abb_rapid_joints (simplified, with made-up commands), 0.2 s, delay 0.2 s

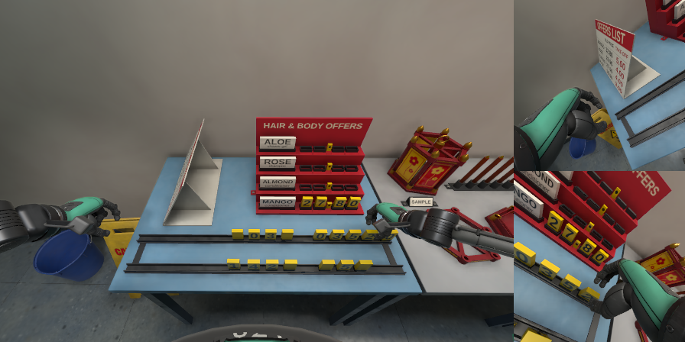R joints 34 79 -74 107 24 -31 66, 403 -363 82, 0 0 -100, 100 -1 0, 29, tips 15 25 124, 24 69 125, 7 69 125, -10 40 66, -21 39 60. L joints 58 102 -91 128 39 -33 55, 346 378 186, 0 0 -100, -100 0 0, 5, tips 15 -39 124, 21 -82 125, 6 -37 72, -10 -40 66, -22 -39 60. Torso joints 428. Base. Head 0 46. Camera 82 0 669, 69 0 -72, 0 -100 0
T_ROB_R: MoveAbsJ [33.5,79.2,-73.6,107.5,24.3,-31.3,65.9], v10, fine, tool0;
T_ROB_R: g_MoveTo 29.4;
T_ROB_R: Set_thumb [15.2,24.6,124.1];
T_ROB_R: Set_index [23.6,69.1,125.1];
T_ROB_R: Set_middle [6.7,68.9,125.2];
T_ROB_R: Set_ring [-9.8,40.1,66.2];
T_ROB_R: Set_little [-21.0,38.8,59.6];
T_ROB_L: MoveAbsJ [58.2,101.6,-91.2,128.2,39.2,-32.8,55.1], v10, fine, tool0;
T_ROB_L: g_MoveTo 5.5;
T_ROB_L: Set_thumb [14.9,-38.6,124.3];
T_ROB_L: Set_index [20.9,-81.5,125.5];
T_ROB_L: Set_middle [5.6,-36.5,72.3];
T_ROB_L: Set_ring [-9.8,-40.3,66.1];
T_ROB_L: Set_little [-21.6,-39.0,59.8];
Set_torso [428.1];
Set_base [0.0,0.0,0.0];
Set_head [0.0,45.8];

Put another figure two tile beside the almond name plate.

T_ROB_R: MoveAbsJ [31.7,76.1,-73.7,103.7,20.9,-29.9,67.9], v100, fine, tool0;
T_ROB_R: g_MoveTo 8.9;
T_ROB_R: Set_thumb [15.2,35.1,124.1];
T_ROB_R: Set_index [23.6,57.3,125.2];
T_ROB_R: Set_middle [6.7,57.9,125.2];
T_ROB_R: Set_ring [-9.9,40.1,65.7];
T_ROB_R: Set_little [-20.7,38.7,59.7];
T_ROB_L: g_MoveTo 4.9;
T_ROB_L: Set_thumb [14.8,-39.3,123.6];
T_ROB_L: Set_index [21.2,-82.0,125.6];
T_ROB_L: Set_middle [5.6,-36.6,72.3];
T_ROB_L: Set_ring [-9.9,-40.9,65.3];
T_ROB_L: Set_little [-21.4,-39.0,59.9];
Set_base [-0.1,0.0,0.0];
